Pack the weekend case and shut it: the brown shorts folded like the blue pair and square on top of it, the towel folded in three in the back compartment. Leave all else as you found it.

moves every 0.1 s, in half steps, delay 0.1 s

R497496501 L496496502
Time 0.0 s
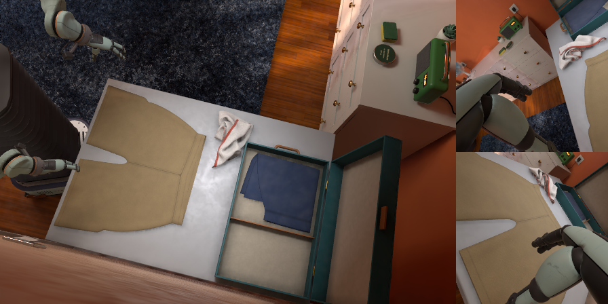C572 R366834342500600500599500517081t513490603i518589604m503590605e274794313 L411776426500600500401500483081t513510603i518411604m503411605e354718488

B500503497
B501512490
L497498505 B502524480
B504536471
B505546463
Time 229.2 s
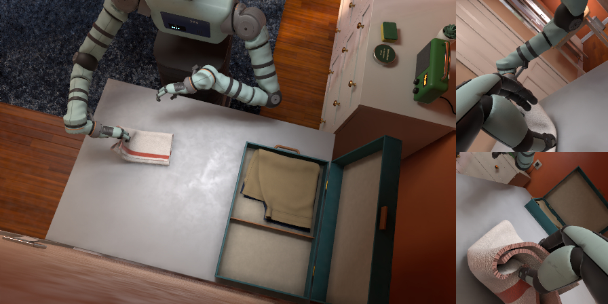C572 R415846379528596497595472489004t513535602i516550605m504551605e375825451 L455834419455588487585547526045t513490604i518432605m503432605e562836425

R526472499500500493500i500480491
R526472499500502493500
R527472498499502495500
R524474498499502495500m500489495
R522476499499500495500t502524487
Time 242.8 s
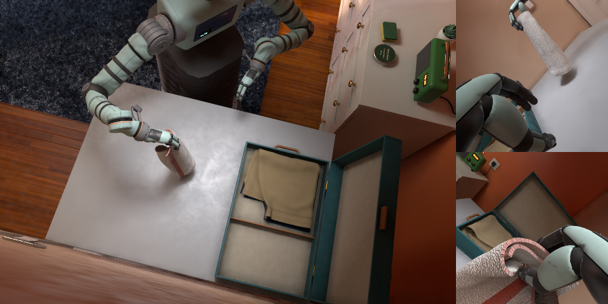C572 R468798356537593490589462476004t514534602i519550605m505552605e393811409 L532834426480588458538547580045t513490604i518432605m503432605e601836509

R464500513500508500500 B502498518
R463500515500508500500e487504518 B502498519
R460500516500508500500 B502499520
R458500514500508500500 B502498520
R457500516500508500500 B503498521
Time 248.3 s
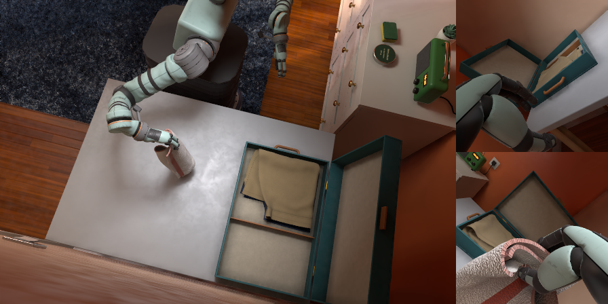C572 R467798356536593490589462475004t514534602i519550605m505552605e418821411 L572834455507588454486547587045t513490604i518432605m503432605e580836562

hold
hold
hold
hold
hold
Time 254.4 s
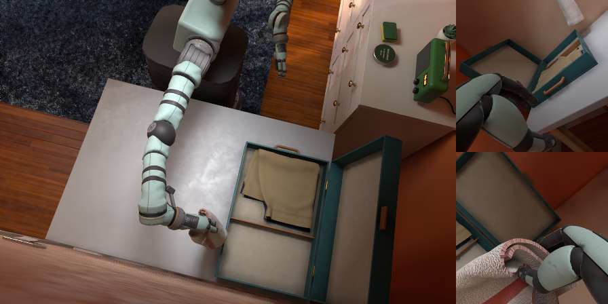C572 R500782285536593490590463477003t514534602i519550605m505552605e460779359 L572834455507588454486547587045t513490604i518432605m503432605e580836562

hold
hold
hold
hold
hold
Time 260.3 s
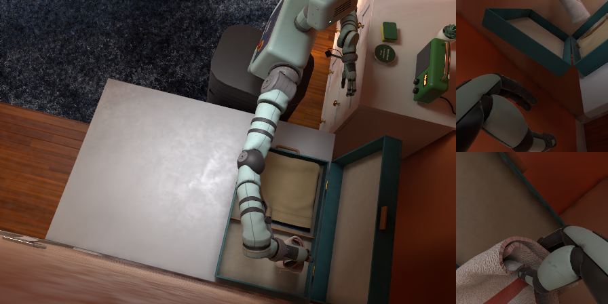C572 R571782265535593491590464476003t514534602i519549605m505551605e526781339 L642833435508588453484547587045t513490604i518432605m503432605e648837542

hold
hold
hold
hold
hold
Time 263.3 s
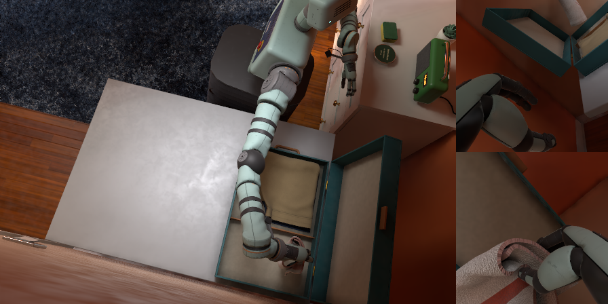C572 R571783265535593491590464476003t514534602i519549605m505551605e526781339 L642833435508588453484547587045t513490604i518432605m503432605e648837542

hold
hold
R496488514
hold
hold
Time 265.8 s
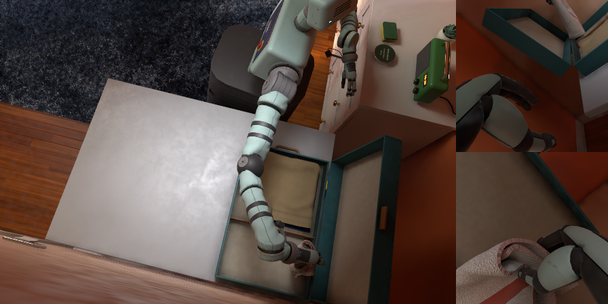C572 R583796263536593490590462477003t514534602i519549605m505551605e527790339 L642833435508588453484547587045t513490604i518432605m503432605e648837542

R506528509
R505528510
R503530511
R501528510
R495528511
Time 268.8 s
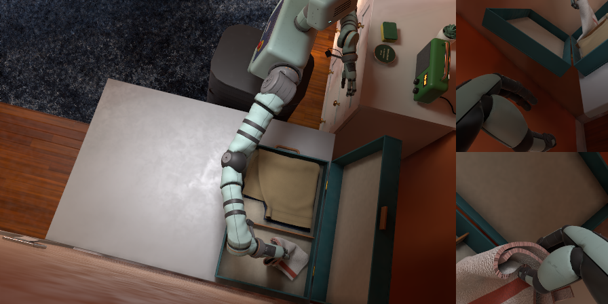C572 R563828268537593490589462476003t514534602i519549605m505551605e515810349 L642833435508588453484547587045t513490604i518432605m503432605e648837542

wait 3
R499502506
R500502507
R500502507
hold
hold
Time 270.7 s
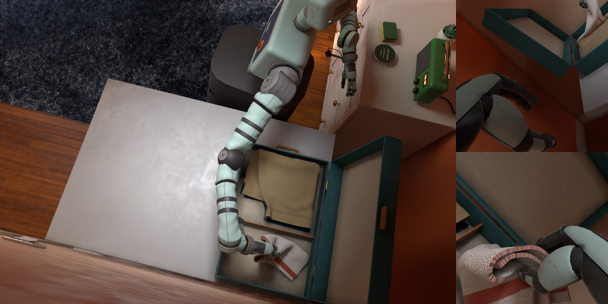C572 R556836271537592490589462477003t514534602i519549605m505551605e512814352 L642833435508588453484547587045t513490604i518432605m503432605e648837542

R479522508
R480520509
R480522509
R478522510
R478522510
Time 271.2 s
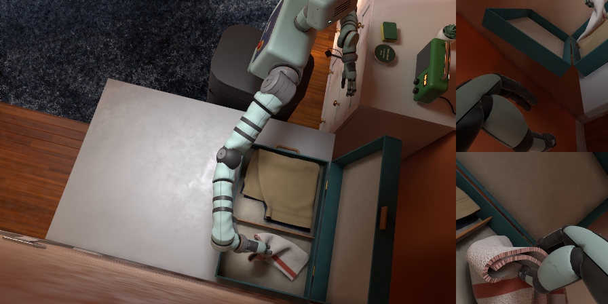C572 R550841273536593490590463476004t514534602i519549605m505551605e511816354 L642833435508588453484547587045t513490604i518432605m503432605e648837542

R479522508
R480522506501500503500
R480522506
R480524509501500503500
R480524509502500504500
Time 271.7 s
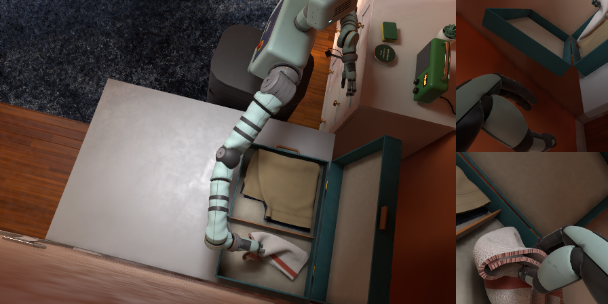C572 R545847274535593490590464476004t514534602i519549605m505551605e511817355 L642833435508588453484547587045t513490604i518432605m503432605e648837542

R479522508
R480522506501500503500
R481524507501500503500
R481524507502500504500
R481522507
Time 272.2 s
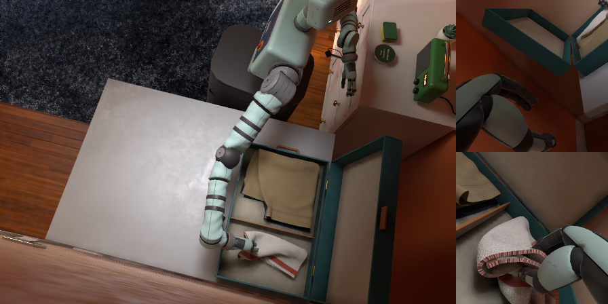C572 R540854276533594491591466476004t514534602i519549605m505551605e511818356 L642833435508588453484547587045t513490604i518432605m503432605e648837542

R482520506501500503500
R484518507501500503500
R485514505501500503500
R488512504
hold
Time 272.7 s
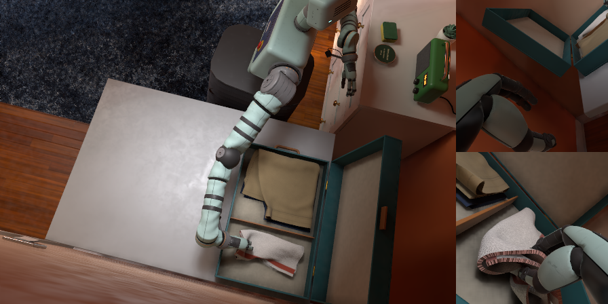C572 R535859277530595492592469476004t514534602i519549605m505551605e511818356 L642833435508588453484547587045t513490604i518432605m503432605e648837542

hold
R497502501
hold
Rt503525487
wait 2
R497502501
R496502500
hold
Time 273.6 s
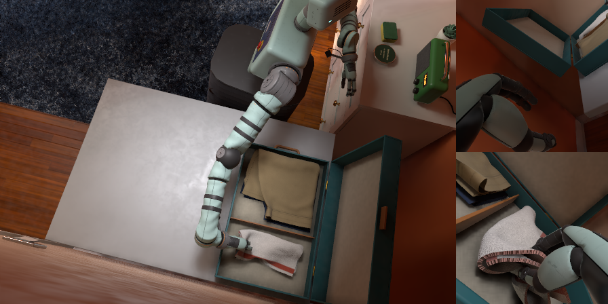C572 R535859277530595492592469475004t514534603i519549605m505551605e511818355 L642833435508588453484547587045t513490604i518432605m503432605e648837542

hold
hold
Rt502523488i497482492m499490495
Rt500512495i498490496m499494497
R496502502t499496501i498502500m499501500
Rt498490502i498505501m500504501
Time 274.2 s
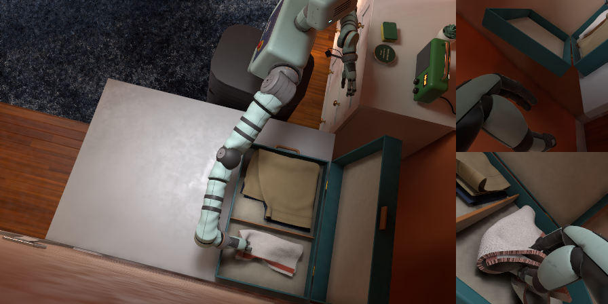C572 R535859277530595492592469475004t515534603i520550605m503551605e511818355 L642833435508588453484547587045t513490604i518432605m503432605e648837542

R495500501t498489501i498505500m500504500
Rt498491501i498504500m500503500
Rt499496501i499502500m500501500
R499502502t500500501
Rt500499500i501503500m500503500
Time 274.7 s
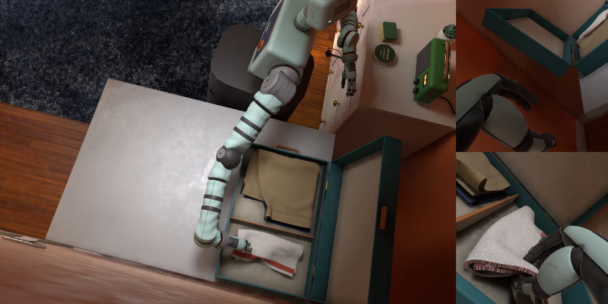C572 R534859277530595492592469475021t512522605i517555605m503555605e511817355 L642833435508588453484547587045t513490604i518432605m503432605e648837542

R496502502
Ri500502500
hold
Rt500496500i500503500m500503500
hold
R496502502
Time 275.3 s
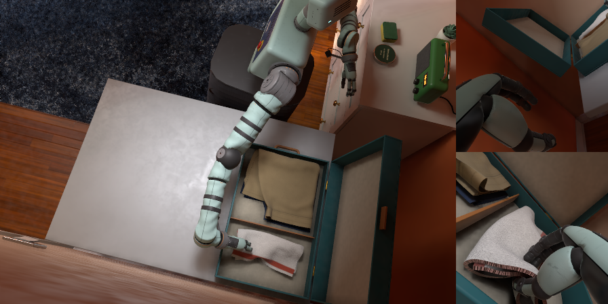C572 R534859277530595492592469475027t512520605i518559605m503559605e511817355 L642833435508588453484547587045t513490604i518432605m503432605e648837542

hold
Rt501496500i500504500m500504500
Ri500503500
Rm500503500
Rt500499500
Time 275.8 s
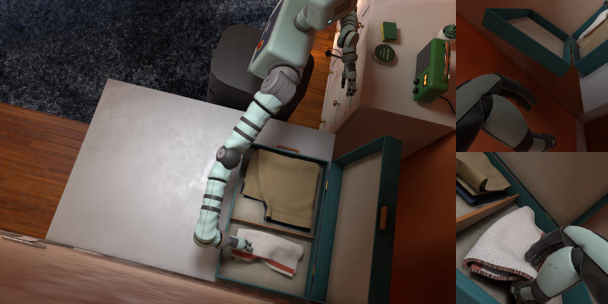C572 R534859277530595492592469475036t513515605i518563605m503564605e511817355 L642833435508588453484547587045t513490604i518432605m503432605e648837542

R496500502t500497500i500503500m500503500
hold
R496502502i500503500
hold
Rt500496500i500504500m500504500
R496502502
Rm500503500
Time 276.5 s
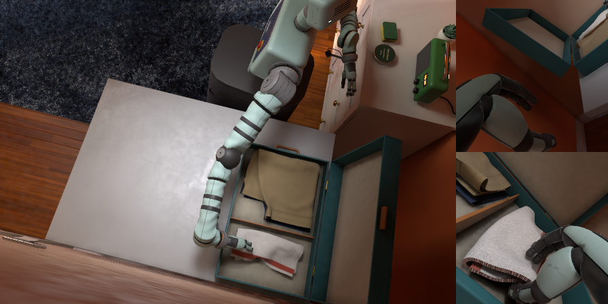C572 R534859278530595492592469475043t513512605i518567605m503567605e511817355 L642833435508588453484547587045t513490604i518432605m503432605e648837542

hold
Rt500496500i500503500m500503500
R496502500i500503500
hold
R496500502
hold
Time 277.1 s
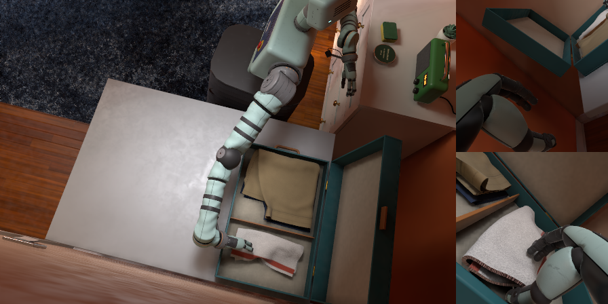C572 R533859278530595492592469475054t513506605i518572605m503572605e511817355 L642833435508588453484547587045t513490604i518432605m503432605e648837542

hold
hold
hold
R495498501501500503500
R489496503503500507500
R485492505504500509500
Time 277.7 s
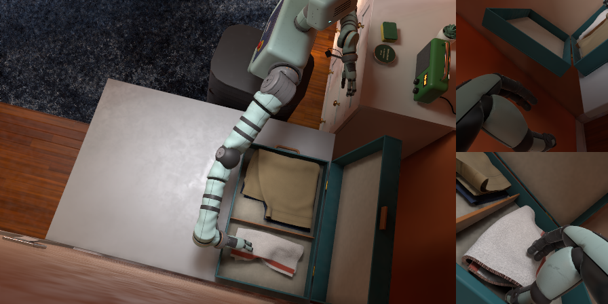C572 R532859278528596492592471475054t513506605i518573605m503573605e511817355 L642833435508588453484547587045t513490604i518432605m503432605e648837542

R485488505503500511500
R485484505504498512500
R485480505504498512500
R488474504503500514500
R491472504504500512500
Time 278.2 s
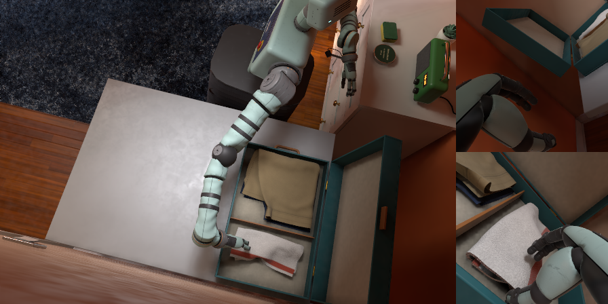C572 R529854279517598496595482475054t513506605i518573605m503573605e507813356 L642833435508588453484547587045t513490604i518432605m503432605e648837542

R492472505504500509500
R493470503502500508500
R499468502501500505500
R502468501502500504500
R502468501502500504500
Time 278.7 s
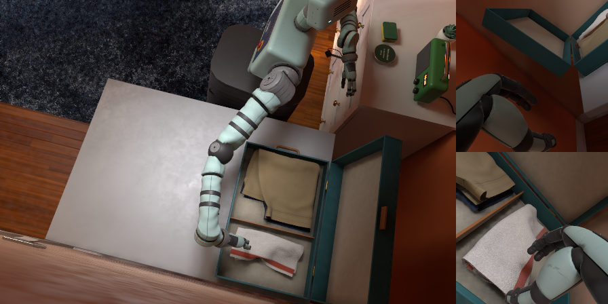C572 R528845279509600498596491474054t513506605i518573605m503573605e503808357 L642833435508588453484547587045t513490604i518432605m503432605e648837542

R503468502501500503500
R503470502501500503500
R503470502502500504500
R501468503502500504500
R503468502501500503500
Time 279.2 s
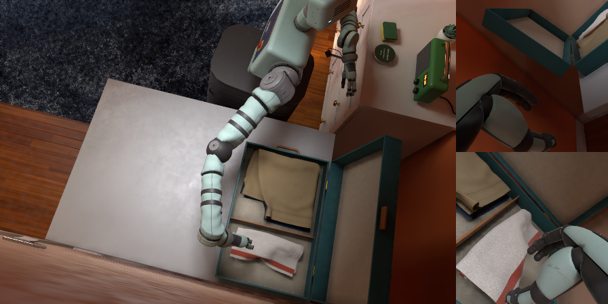C572 R529836279504600499596495474054t513506605i518573605m503573605e502803356 L642833435508588453484547587045t513490604i518432605m503432605e648837542

R503470502501500503500
R503472502502500504500
R502472501502498504500
R502476501
R501480503501500503500
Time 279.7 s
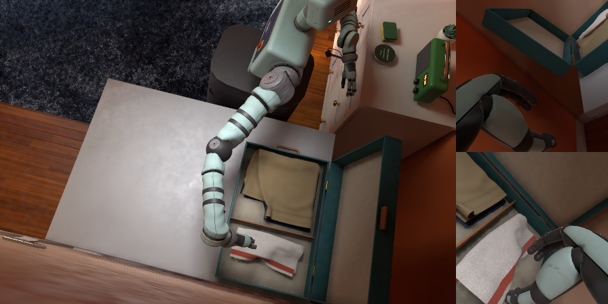C572 R530827279501600500597499475054t513506605i518573605m503573605e501797355 L642833435508588453484547587045t513490604i518432605m503432605e648837542

R501484503
hold
hold
hold
hold
R505506503t500497500i500503500m500503500
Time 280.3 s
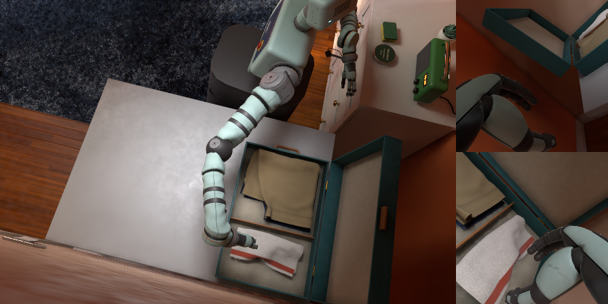C572 R530824279500600500597500474054t513506605i518573605m503573605e501795355 L642833435508588453484547587045t513490604i518432605m503432605e648837542

R515514502t500492500i500508500m500508500
R525522501t500493500
R532526498
R536532499
R540534499
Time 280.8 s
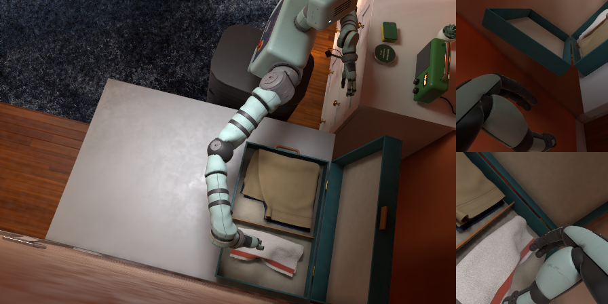C572 R536829278500600500597500474069t512498605i518580605m503580605e502798354 L642833435508588453484547587045t513490604i518432605m503432605e648837542

R542536500
R542536500
R542536500
R542536500
R539534501
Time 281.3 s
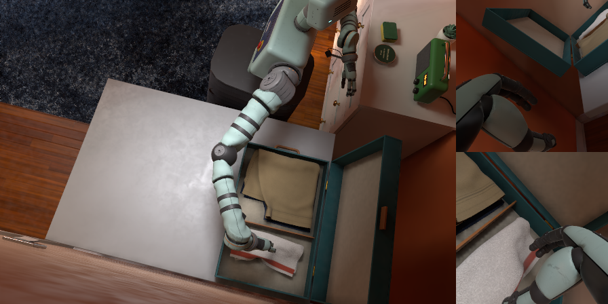C572 R549839277499600500597501474070t512498605i518580605m503580605e506804353 L642833435508588453484547587045t513490604i518432605m503432605e648837542

R534530502
R527522502
R518516501
R509510505
R501504505
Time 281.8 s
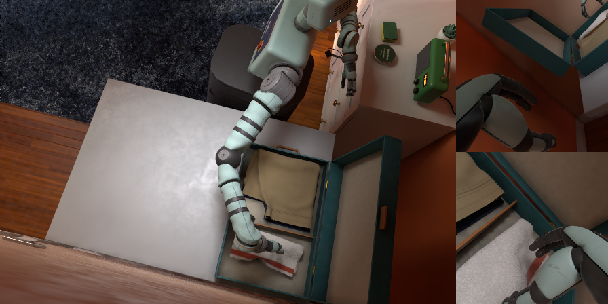C572 R557845276500600500597500474070t512498605i518580605m503580605e510808351 L642833435508588453484547587045t513490604i518432605m503432605e648837542

R500502504501500498500
R500502504
hold
R498506503498500499500
R496510502496500500500
R496510502495500501500
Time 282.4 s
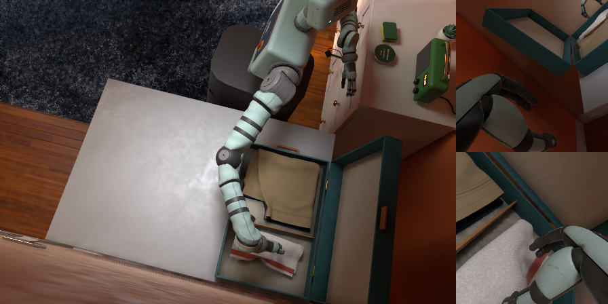C572 R557846275500600500597500474070t512498605i518580605m503580605e510808351 L642833435508588453484547587045t513490604i518432605m503432605e648837542

R497512501493500503500
R497512501492500502500
R497512501493500500500
R497512501493500500500
R497512501492500502500
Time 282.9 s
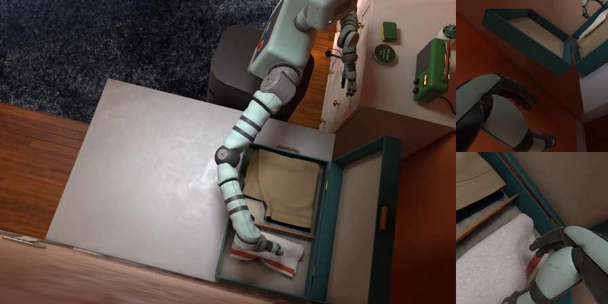C572 R556848274498600493597500474070t512498605i518580605m503580605e509810353 L642833435508588453484547587045t513490604i518432605m503432605e648837542

R497512501492500502500
R497510501493500500500
R497510501493500500500
R497512501493500503500
R498512499495500501500
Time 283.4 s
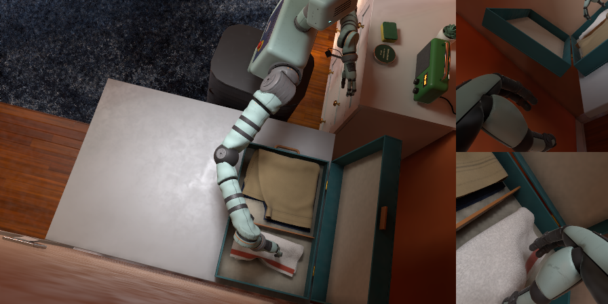C572 R555851273496599485597500474070t512498605i518580605m503580605e509813355 L642833435508588453484547587045t513490604i518432605m503432605e648837542

R497512498495500501500
R497512501495500501500
R497512501
R497512501498500499500
R498512499498500499500
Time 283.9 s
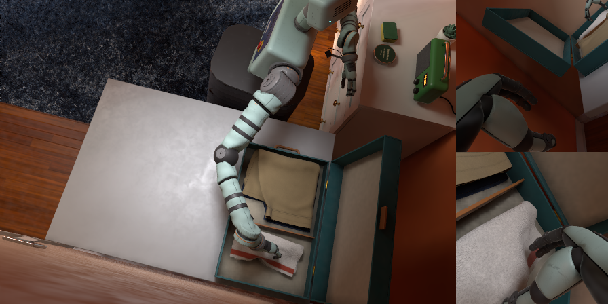C572 R555853271495598480596500474070t512498605i518580605m503580605e509815356 L642833435508588453484547587045t513490604i518432605m503432605e648837542

R497514498497500501500
R497512498
R498512499
R498512499498498499500
R498510499
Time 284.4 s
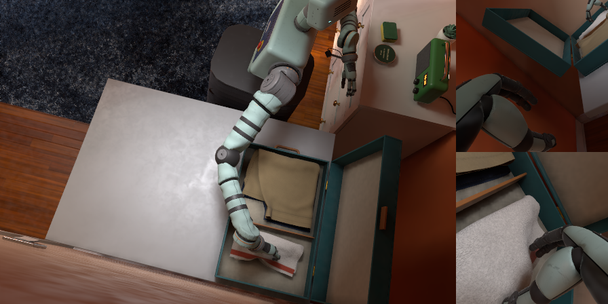C572 R554856270494597479596500474070t512498605i518580605m503580605e510816355 L642833435508588453484547587045t513490604i518432605m503432605e648837542

R497510498497500501500
R497512498
R498512499
R498512499
R496512500497500501500
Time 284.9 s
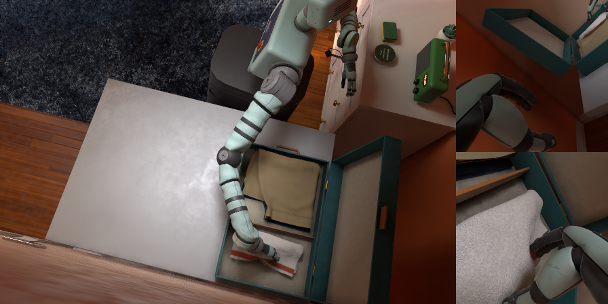C572 R554859268494597477597499474070t513498605i518580605m503580605e512818355 L642833435508588453484547587045t513490604i518432605m503432605e648837542

R496512500
R497510498
R498510496
R499510495
R497508493
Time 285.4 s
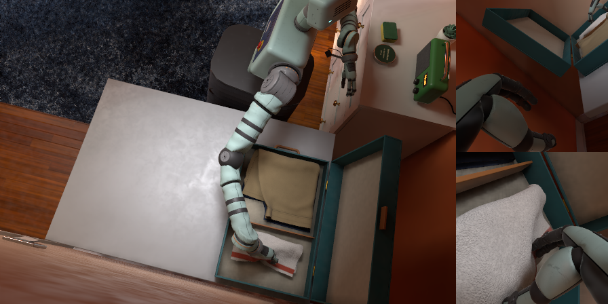C572 R553861267494597476597500474070t513498605i518580605m503580605e514818354 L642833435508588453484547587045t513490604i518432605m503432605e648837542

R496506495
R496506495
R494506494i499500500
R494504494
R498504496
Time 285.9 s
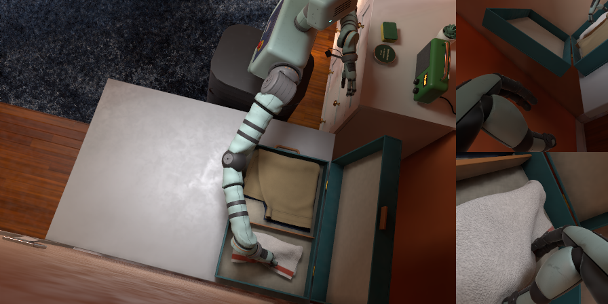C572 R552862264494597476597499474070t513498605i518581605m503580605e517818351 L642833435508588453484547587045t513490604i518432605m503432605e648837542

R498504499
hold
R498504503t500500499
hold
hold
R500496504
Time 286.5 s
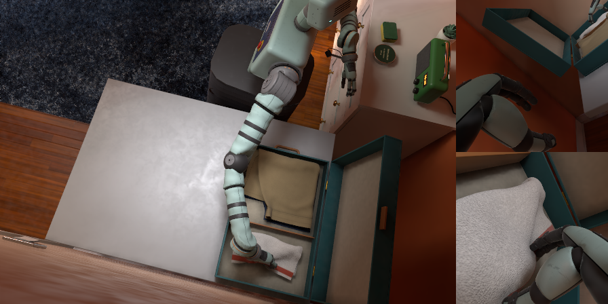C572 R552862262494597475597500474070t513498604i518581605m503581605e518817351 L642833435508588453484547587045t513490604i518432605m503432605e648837542

R500484507503502499500t500500501
R499472509505504499500
R499466509508504498500
R500464512509504496500
R502464515509508496500
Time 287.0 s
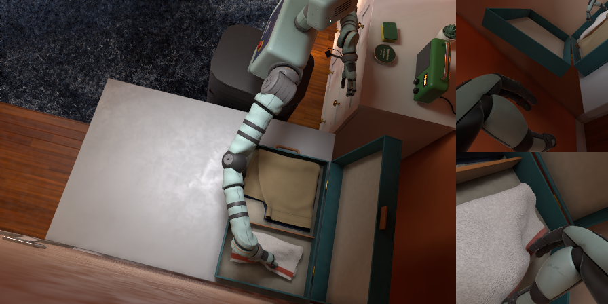C572 R552857263494598479596500472070t513498605i517581605m503581605e516814350 L642833435508588453484547587045t513490604i518432605m503432605e648837542

R503466518509514496500
R502472520510520495500
R501478522509522494500
R502482524508524495500
R501484526508524495500
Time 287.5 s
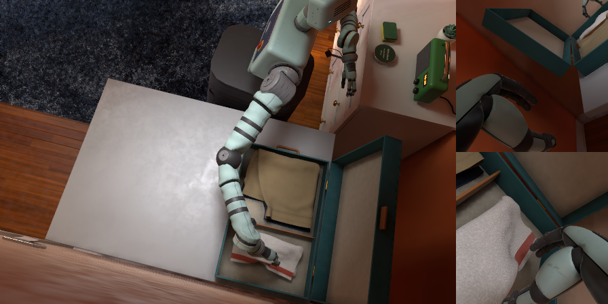C572 R553847267495599488591499458070t513498605i517581605m503581605e510810353 L642833435508588453484547587045t513490604i518432605m503432605e648837542

R501484526509524494500
R502484524509524494500
R502484524509522494500
R502486524509522494500
R500488523508524495500
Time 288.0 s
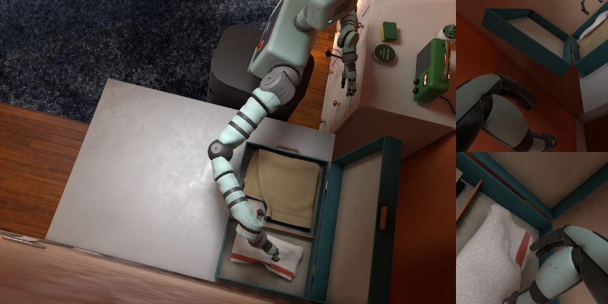C572 R554842273498600496578499438070t513498605i517581605m503581605e502807357 L642833435508588453484547587045t513490604i518432605m503432605e648837542

R500492523505524496500
R500494523500524496500
R499498521498524496500
R499500521498524496500
R499500521497524498500
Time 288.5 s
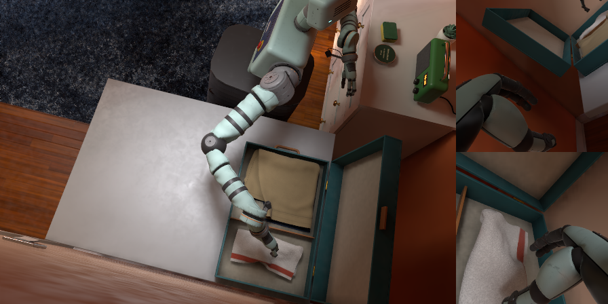C572 R554839279500600498561498421070t513498605i517581605m503581605e496805363 L642833435508588453484547587045t513490604i518432605m503432605e648837542

R498500522497526498500
R498502522498526496500
R497502520498524496500
R499500518498522496500
R500500516498520496500
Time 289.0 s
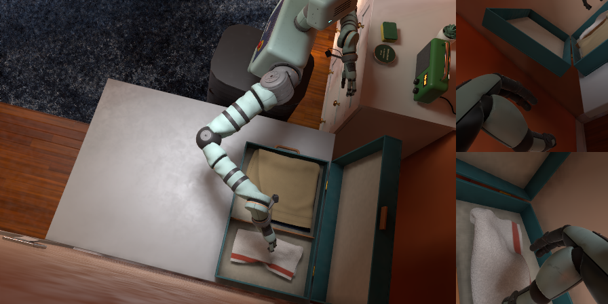C572 R554838284502600494539493408070t513498605i517581605m503581605e492804368 L642833435508588453484547587045t513490604i518432605m503432605e648837542

R498502515498516499500
R497502512500512500500
R498502508500508500500
R499504506
hold
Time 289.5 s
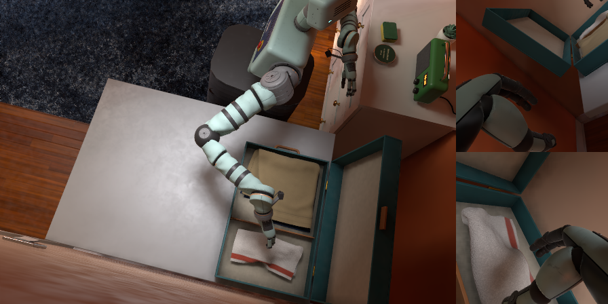C572 R554838287501600491525491404070t513498605i517581605m503581605e491804370 L642833435508588453484547587045t513490604i518432605m503432605e648837542

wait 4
R498504503
hold
hold
R501506498503498499500m500499500
R505510491t500504500i500495500m500495500
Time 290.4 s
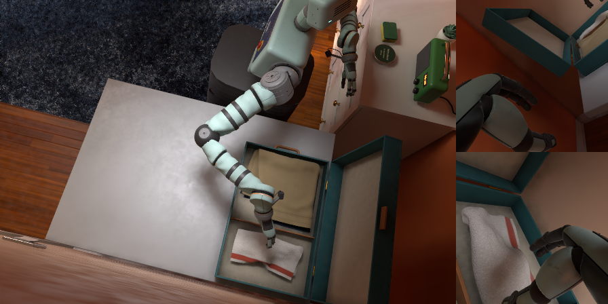C572 R554838287501600491526491404070t513498605i517581605m503581605e491804370 L642833435508588453484547587045t513490604i518432605m503432605e648837542

R507512485503496499500
R510514480504494500500m500495500
R512518477504494500500t500503500i501498500
R512518472504494500500t500506500i500495500m500497500
R512518472505492499500t500500499i500499500m500499500
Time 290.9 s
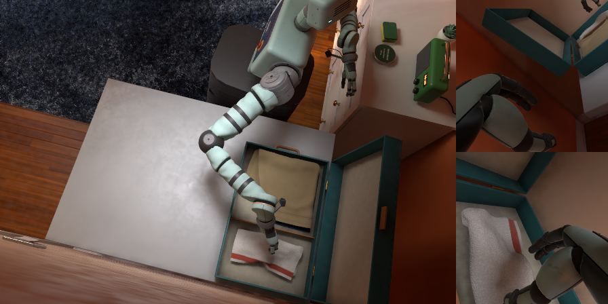C572 R557842281501600495530495405060t513503605i518576605m503575605e495804364 L642833435508588453484547587045t513490604i518432605m503432605e648837542

R514518473505492499500t500505500i500496500m500498500
R513518475504494500500t500499500i500501500m500501500
R511516478504496500500i500501500
R508512486504496500500
R505510491
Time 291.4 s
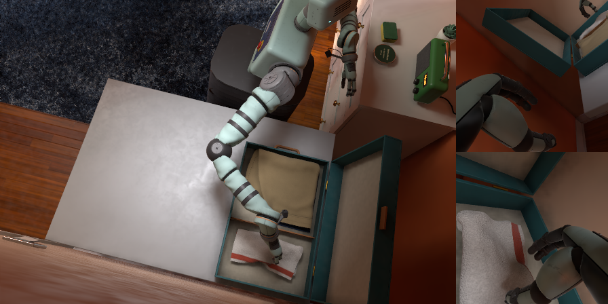C572 R561846273501600500535500406056t513505605i518574605m503574605e502804357 L642833435508588453484547587045t513490604i518432605m503432605e648837542

R501508498500498500500
hold
hold
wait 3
R501504505
hold
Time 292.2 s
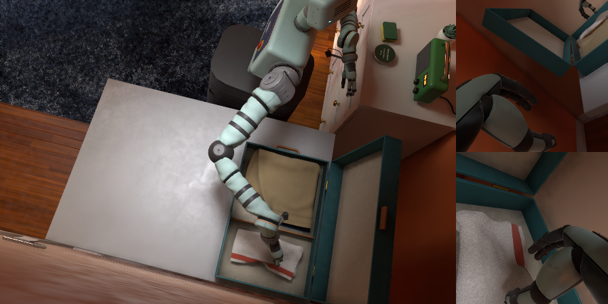C572 R562847272500600500536500407057t513505605i517574605m503575605e503805356 L642833435508588453484547587045t513490604i518432605m503432605e648837542

hold
hold
R499508506
R497514505501498498500
R498520503501496498500
R497526505500494500500
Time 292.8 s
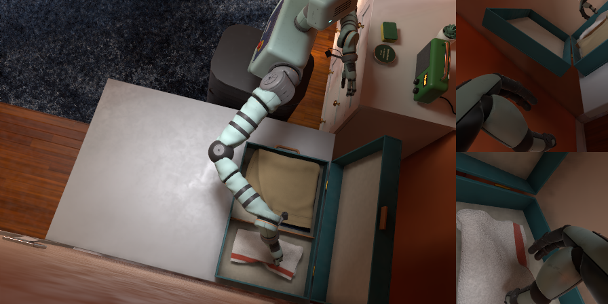C572 R562848272501600500537500407057t513505605i517574605m503575605e503805356 L642833435508588453484547587045t513490604i518432605m503432605e648837542

R495530504502494501500
R493530503500494500500
R495532504500492500500
R495532504
R495530504500494500500
